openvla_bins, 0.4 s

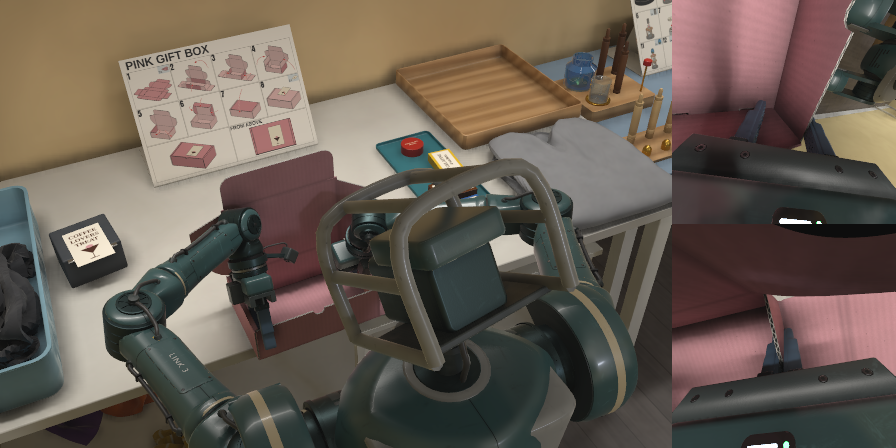R 36 102 1495, -11 53 84, 91 -29 29, 2. L -127 205 1343, 20 97 15, 35 8 -94, 49. Base. Camera 1823, -4 -77 -63

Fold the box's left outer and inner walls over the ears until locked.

128 128 128 128 128 128 0 129 137 133 124 131 125 112 128 128 128
